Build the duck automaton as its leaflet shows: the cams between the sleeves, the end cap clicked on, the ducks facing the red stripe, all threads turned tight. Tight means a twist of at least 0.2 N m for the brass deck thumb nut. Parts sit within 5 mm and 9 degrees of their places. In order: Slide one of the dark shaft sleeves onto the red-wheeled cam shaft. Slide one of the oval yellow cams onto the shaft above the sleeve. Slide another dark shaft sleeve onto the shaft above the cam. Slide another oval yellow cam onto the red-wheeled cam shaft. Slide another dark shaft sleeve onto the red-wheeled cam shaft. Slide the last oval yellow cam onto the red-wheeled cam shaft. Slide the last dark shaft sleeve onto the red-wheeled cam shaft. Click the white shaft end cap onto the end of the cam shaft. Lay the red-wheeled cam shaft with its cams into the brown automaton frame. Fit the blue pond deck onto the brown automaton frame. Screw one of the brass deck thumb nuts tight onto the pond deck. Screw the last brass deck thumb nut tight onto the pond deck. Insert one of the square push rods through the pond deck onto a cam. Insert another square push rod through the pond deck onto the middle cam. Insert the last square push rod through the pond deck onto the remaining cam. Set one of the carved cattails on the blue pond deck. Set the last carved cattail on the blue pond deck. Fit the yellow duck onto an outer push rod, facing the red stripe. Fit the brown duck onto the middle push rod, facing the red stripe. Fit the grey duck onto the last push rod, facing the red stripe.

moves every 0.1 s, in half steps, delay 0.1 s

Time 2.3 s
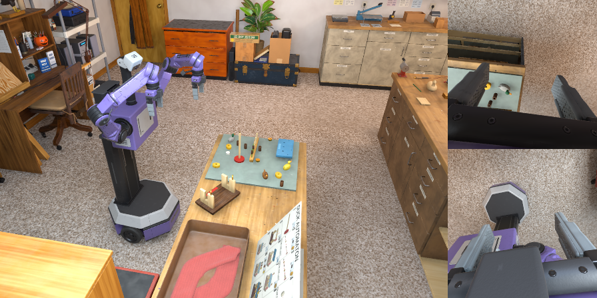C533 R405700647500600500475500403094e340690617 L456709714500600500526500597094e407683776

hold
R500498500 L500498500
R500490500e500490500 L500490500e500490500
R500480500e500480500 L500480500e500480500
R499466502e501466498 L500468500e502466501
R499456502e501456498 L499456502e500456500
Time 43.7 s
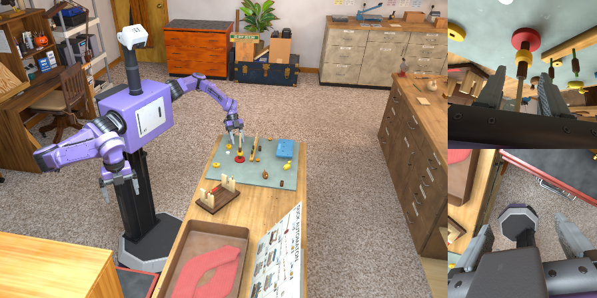C533 R405697476500600500409500458094e333675504 L512749649521580444594500535049e447700744

L446530607502496501500e354560512
L446538607e359542502
L450538597
L456536582502498501500e401502496
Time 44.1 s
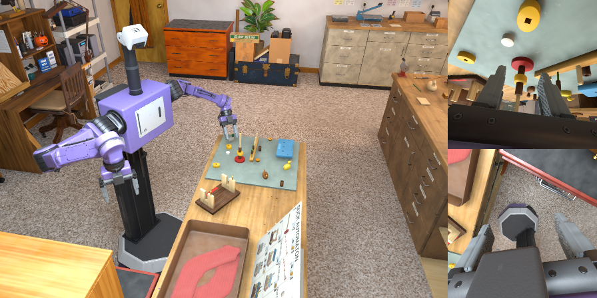C533 R405697476500600500409500458094e333675504 L503755668522580445593500537049e423709745

L471536553e443482503
L484538528e480472507
L496528509e501476508
hold
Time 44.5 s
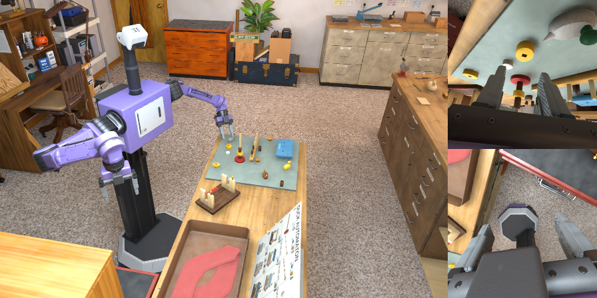C533 R405697476500600500409500458094e333675504 L500760674522581445593500538049e416706746

hold
hold
hold
L502516494
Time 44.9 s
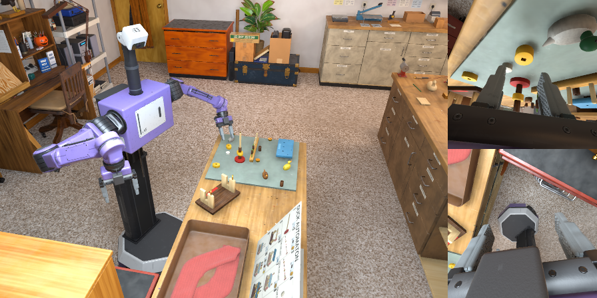C533 R405697476500600500409500458094e333675504 L500761674522581445593500538049e416705746

L505532486500502500500
L509546482
L509550482
L506544485e522512497
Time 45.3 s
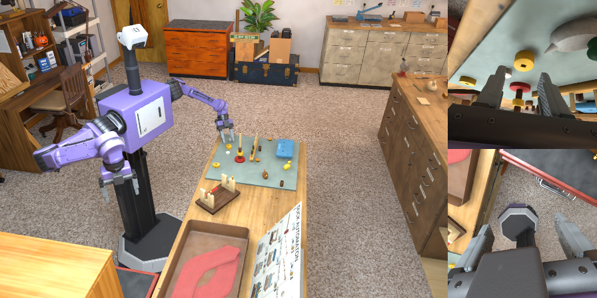C533 R405697476500600500409500458094e333675504 L501767671521581445593500537049e420706746

L504536488e515512496
L503520492
hold
hold
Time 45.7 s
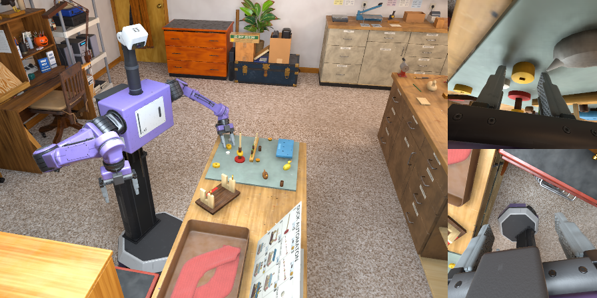C533 R405697476500600500409500458094e333675504 L501772669521581445593500537049e422708746

L500500500501500498460
L500500500501500498460
L500500500500500500460
hold
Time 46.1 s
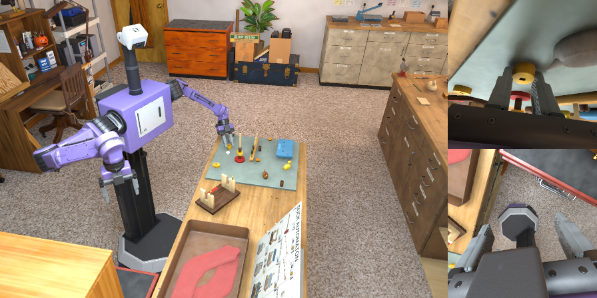C533 R405697476500600500409500458094e333675504 L502772669522581446593500537031e422708746

hold
L500500500
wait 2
L500482500
L500460497
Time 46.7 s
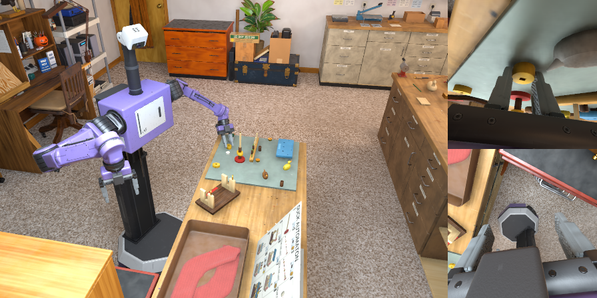C533 R405697476500600500409500458094e333675504 L501771669522581445593500537031e422708746

L506432489500496500500e502488504
L510416480500494500500e508486506
L516398472500488500500e521482505
L519386464500486500500e532480507
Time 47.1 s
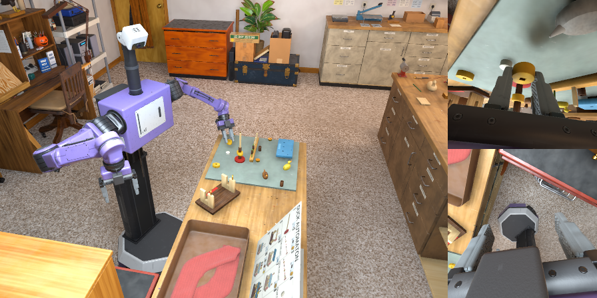C533 R405697476500600500409500458094e333675504 L503758667524581446592500540031e423705747

L522382457500482500500e548476506
L527382450500482500500e565474503
L531388441500480500500
L536396432498480499500
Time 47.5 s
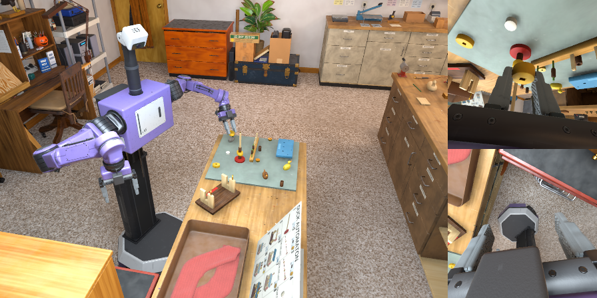C533 R405697476500600500409500458094e333675504 L507738659529581449587500550031e433701747

L537410423498482499500
L540422420498484499500
L536438427500488500500
L531450438500490500500
